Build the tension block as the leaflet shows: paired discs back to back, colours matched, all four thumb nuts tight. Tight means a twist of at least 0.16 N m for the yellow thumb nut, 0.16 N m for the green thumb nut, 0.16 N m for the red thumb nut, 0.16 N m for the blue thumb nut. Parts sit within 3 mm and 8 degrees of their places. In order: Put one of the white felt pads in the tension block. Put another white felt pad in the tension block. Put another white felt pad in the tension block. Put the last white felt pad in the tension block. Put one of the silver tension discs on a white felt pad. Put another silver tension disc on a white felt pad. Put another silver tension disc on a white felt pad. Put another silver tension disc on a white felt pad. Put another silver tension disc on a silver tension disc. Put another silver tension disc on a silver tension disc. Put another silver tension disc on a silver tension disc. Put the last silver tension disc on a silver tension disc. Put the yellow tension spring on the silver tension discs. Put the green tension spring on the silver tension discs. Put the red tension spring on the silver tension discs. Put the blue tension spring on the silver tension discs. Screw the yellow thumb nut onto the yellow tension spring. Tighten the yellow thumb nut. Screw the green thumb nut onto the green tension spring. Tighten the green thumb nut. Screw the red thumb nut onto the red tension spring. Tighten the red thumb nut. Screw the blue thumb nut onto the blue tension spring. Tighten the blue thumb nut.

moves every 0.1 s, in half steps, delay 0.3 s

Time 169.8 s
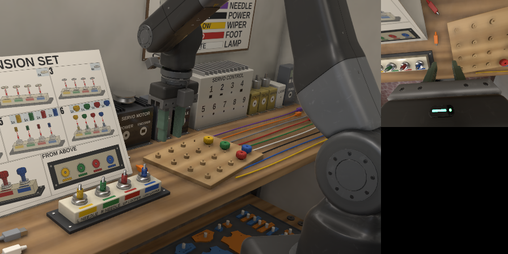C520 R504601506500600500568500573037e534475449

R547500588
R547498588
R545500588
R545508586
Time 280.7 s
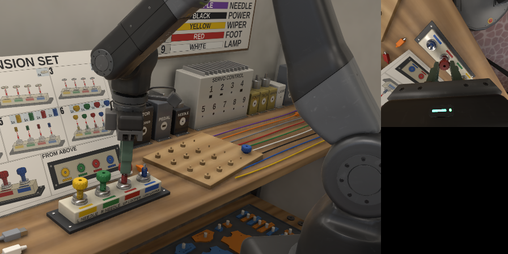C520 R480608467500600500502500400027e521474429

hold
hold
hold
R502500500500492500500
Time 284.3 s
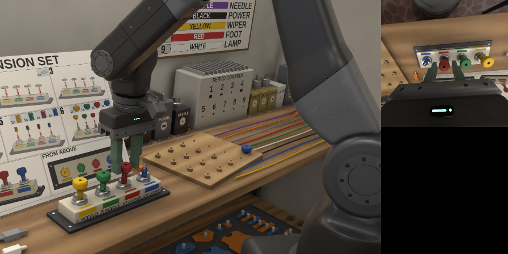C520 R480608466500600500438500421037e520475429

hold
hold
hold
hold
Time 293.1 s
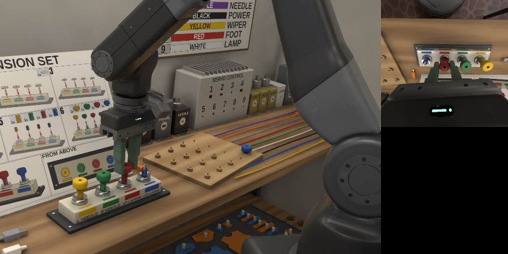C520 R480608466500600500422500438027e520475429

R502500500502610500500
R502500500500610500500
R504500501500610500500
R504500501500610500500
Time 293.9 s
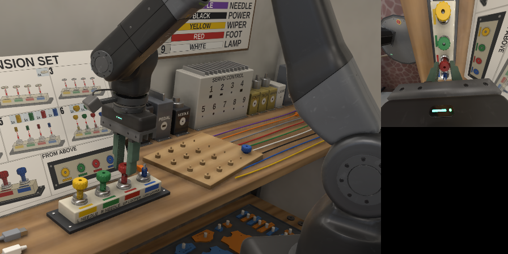C520 R480608466500600500438500578027e520475429

R506500499500608500500
R507500497500610498500
R507500497498610500500
R507500497498610500500
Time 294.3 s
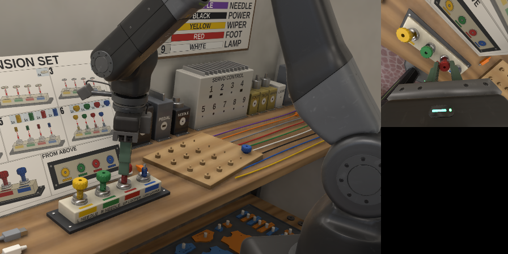C520 R479608467500600500516500599027e520475429

R507500497500610498500
R505500497498610500500
R505500495498610500500
R505500495498610500500
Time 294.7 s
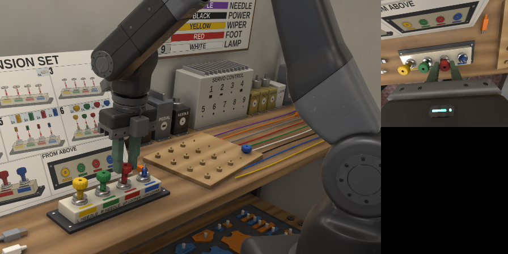C520 R480608467500600501589500545027e520475429

R505500495498608500500
R503500494498608500500
R503500494500610500500
R503500494500610500500
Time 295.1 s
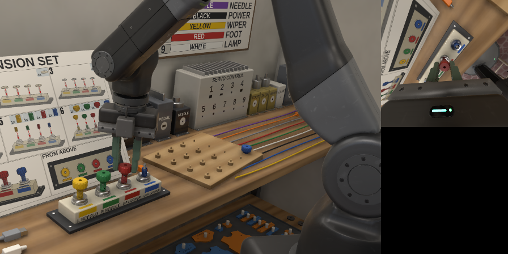C520 R480608467500600500593500464027e520475430

R501500496498610500500
R501500496500610500500
R501500496500610500500
R501500496500602502500
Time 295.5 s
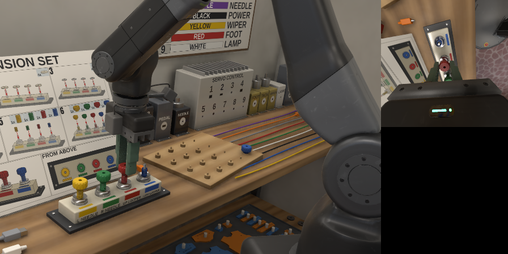C520 R480608467500600500545500411027e520475429

R500500498500562502500
R500500498500522500510
hold
hold
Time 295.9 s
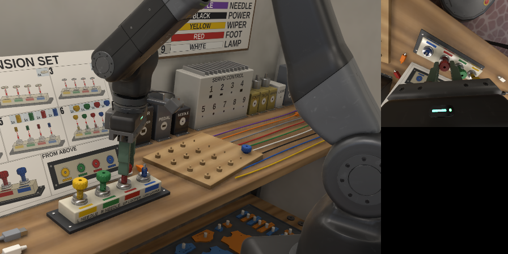C520 R480608466500600500477500403027e520475429

hold
R502500498500490502500
R502498498500452502500
R502498500500412500500
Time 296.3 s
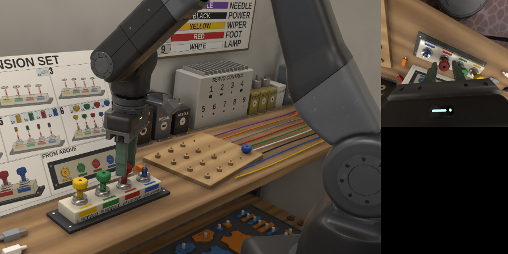C520 R480609466501600500476500403037e520475429

R502498500500394500500
R502500500500392500500
R502498500500390500500
R502498498500390500500
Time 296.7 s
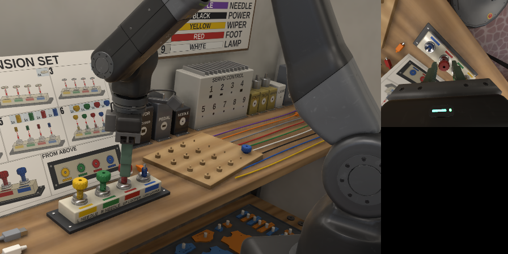C520 R480609466500600500532500405037e520475429

R502498498500390500500
R502500498500390500500
R502500500498392500500
R502498500498392500500
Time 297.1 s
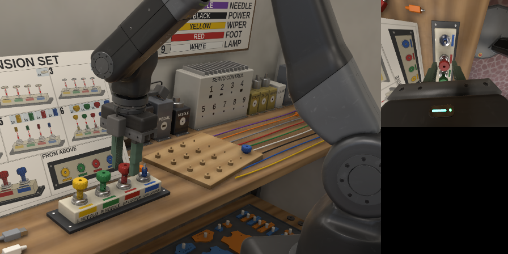C520 R480609466500600500592500460037e520475429

R502498500500390500500
R502498498500390500500
R502500498500390500500
R502500500500390502500
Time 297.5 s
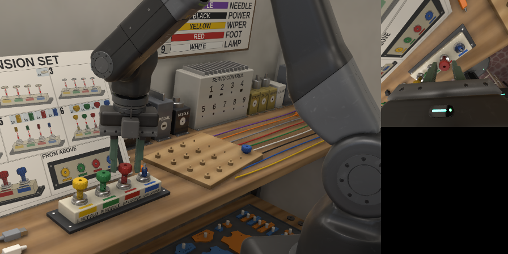C520 R480609466500600500591500541037e520475430

R502498500500392500500
R502498500500392500500
R502498498500390500500
R502498498500390500500
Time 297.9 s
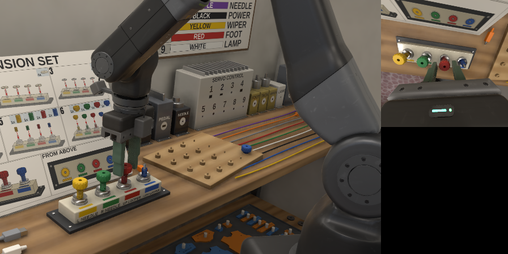C520 R480609466500600500530500595037e520475430

R502498498500390500500
R502500500500390500500
R502500500500390500500
R502498500500392502500
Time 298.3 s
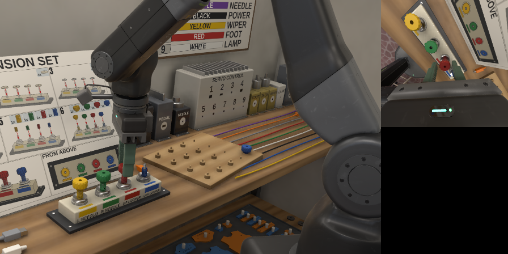C520 R480608466500600500449500586037e520475429

R502498498500392502500
R502498498500390500500
R500498500500390500500
R502500500500390500500
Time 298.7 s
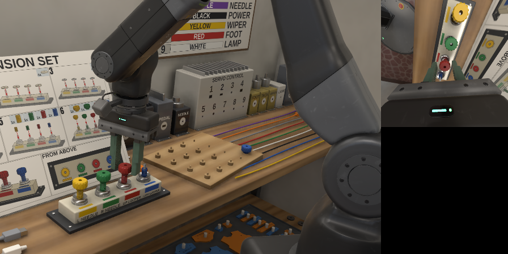C520 R480609466500600500402500520037e520475430

R504500499500390500500
R502498498500398500500
R500498500500438502500
R502498500500480502500
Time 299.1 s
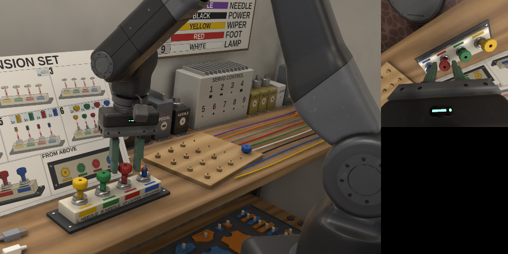C520 R480609466500600500420500440037e520475430

R502498500500498500500
R502498498500500500477
R502500498
hold
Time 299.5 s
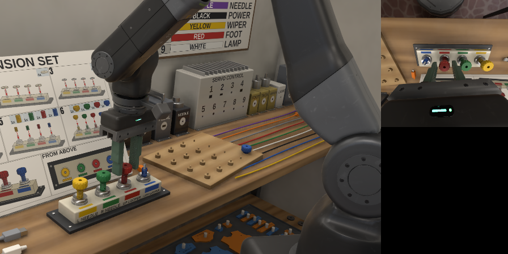C520 R480608466500600500439500421037e520475430

hold
hold
hold
hold
hold
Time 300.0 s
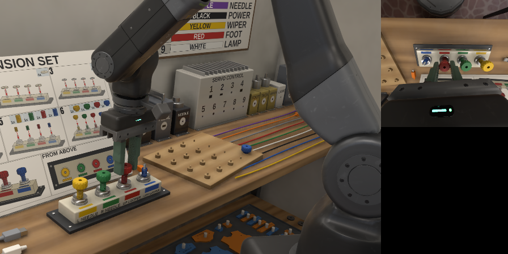C520 R480609466500600500439500421027e520475430

R502498500500546500500
R502498500500594500500
R502498500500608500500
R502498500500608500500
R502498500500610500500
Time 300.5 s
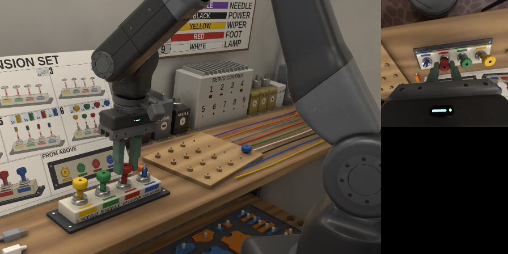C520 R480609466500600500416500446027e520475430

R502498500500610500500
R504498501500610500500
R504498501500610498500
R504498501500610498500
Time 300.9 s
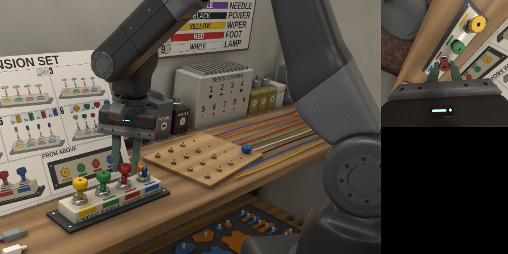C520 R480609466500600500403500526027e520475429

R504498499500610500500
R504498499500610500500
R506498499500608500500
R506498499498608500500
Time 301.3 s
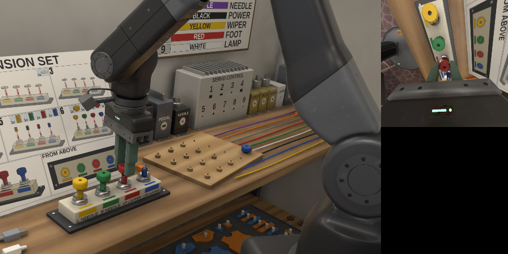C520 R480609466500600500455500589027e520475429

R506498499498610500500
R507500497498610500500
R505500497498610500500
R505500497498610500500
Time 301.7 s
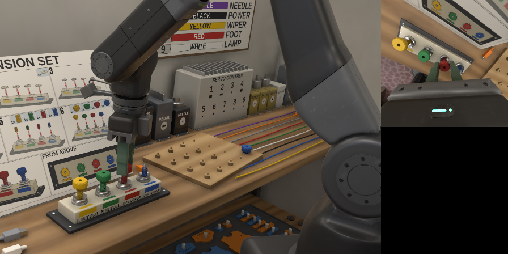C520 R480609467500600501536500593027e520475430

R505500497498610500500
R505500497498610500500
R505500495500610500500
R505500495500610500500
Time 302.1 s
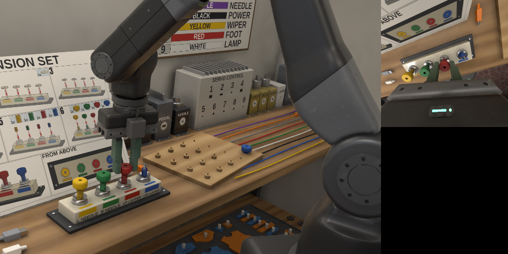C520 R480609467500600501594500535027e520475430

R503500494500610500500
R503500496500608502500
R503500496500608502500
R503500496500610500500
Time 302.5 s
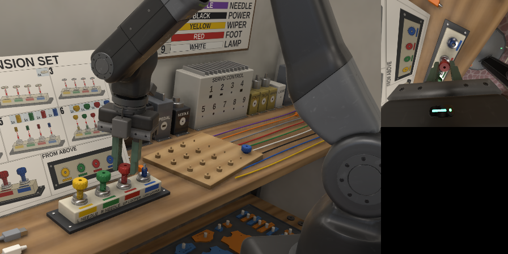C520 R480609467500600500584500445027e520475430

R501500496500610500500
R501500496500610500500
R501500496500602500500
R500500498500564500500
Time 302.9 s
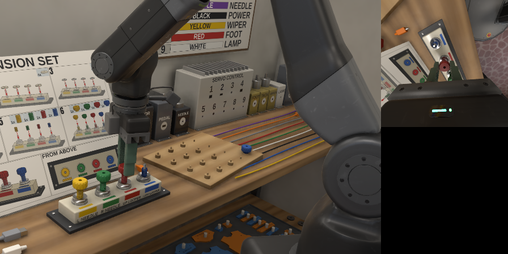C520 R480609467500600500515500401027e520475430

R500500498500522500510
hold
hold
hold
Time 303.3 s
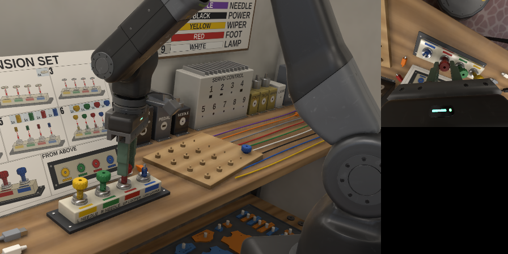C520 R480609466500600500476500403027e520475430

hold
hold
R504498499500492500500
R504498499500454500500
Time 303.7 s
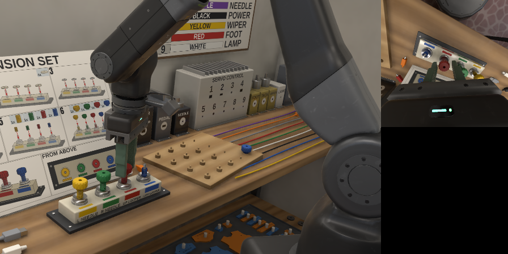C520 R480609466500600500477500403037e520475430

R502498500500412502500
R500498500500394502500
R502498500500390500500
R502500498500390500500
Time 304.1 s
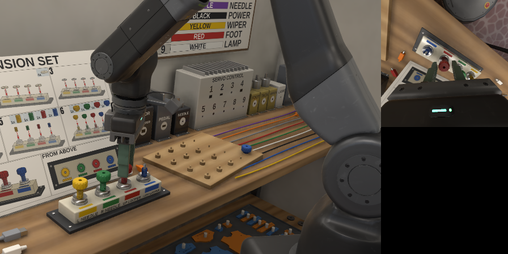C520 R480609466500600500511500401037e520475430

R502500498500390500500
R502498500500390500500
R502498500500392500500
R502498498500392500500
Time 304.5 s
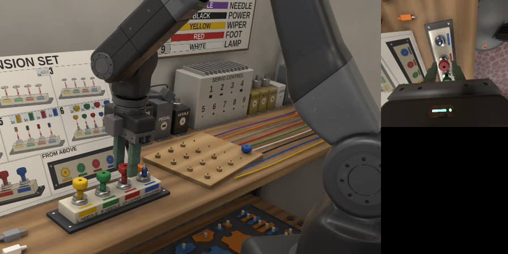C520 R480609466500600500587500451037e520475430

R502498498500390500500
R502498500500390500500
R502500500498390500500
R502500500498390500500
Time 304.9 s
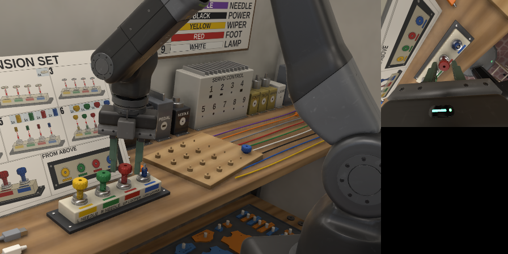C520 R480609466500600500598500521037e520475429

R502498500500392500500
R502498498500392502500
R502500498500390502500
R502500500500390500500
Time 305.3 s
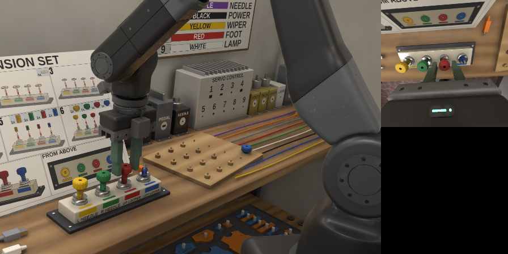C520 R480609467500600500550500587037e520475430

R502498500500390500500
R502498498500390500500
R502498498500390500500
R502498498500390500500
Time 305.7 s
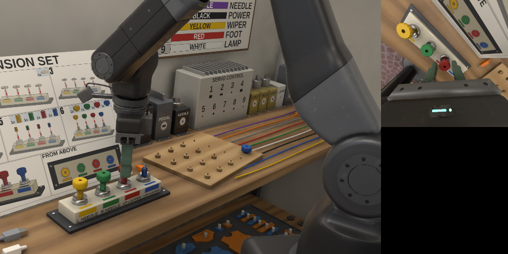C520 R480609466500600500459500591037e520475430

R502498500500392500500
R502500500500392502500
R502500500500390502500
R502498498500390500500
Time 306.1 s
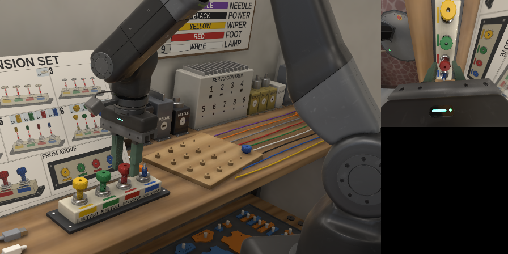C520 R480609466501600500408501540037e520475430

R502498498500390500500
R500498500500390502500
R502498500500400502500
R502498498500438500500
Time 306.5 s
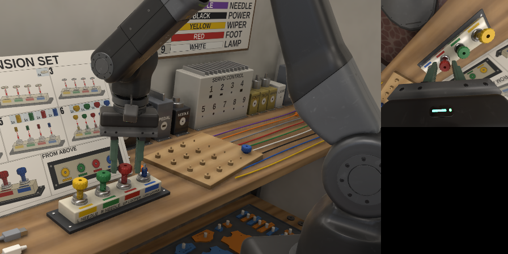C520 R480609466500600500409500458037e520475430

R502500498500478500500
hold
R502498500500500500477
hold
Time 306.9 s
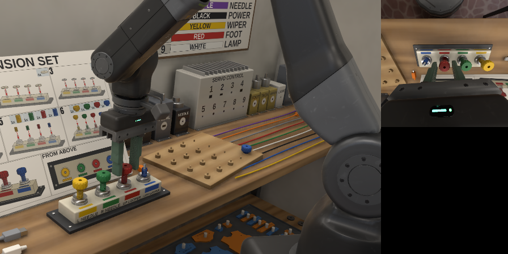C520 R480609466500600500440500420037e520475430

hold
hold
hold
hold
hold
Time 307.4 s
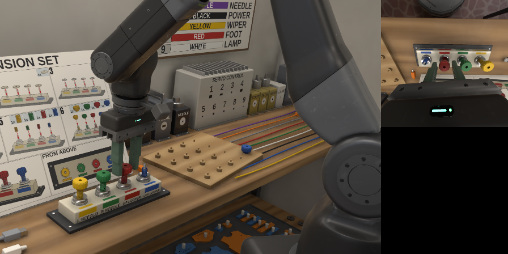C520 R480609466500600500440500420026e520475430

hold
R502500498500544500500
R502500498500588500500
R502500498500602500500
R502500498500602500500
R502500498500602500500
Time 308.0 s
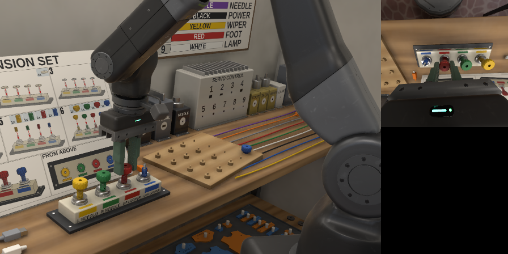C520 R480609466500600500423500436026e520475430

R502500498500602500500
R502500498500602500500
R504500499500602500500
R504500499500602498500
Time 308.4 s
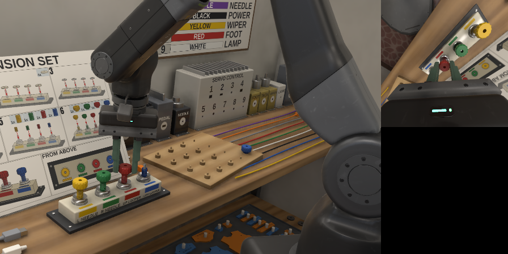C520 R480609466500600500402500519026e520475430

R504500499500602498500
R504500499500602498500
R504500499500602498500
R504500499500602498500
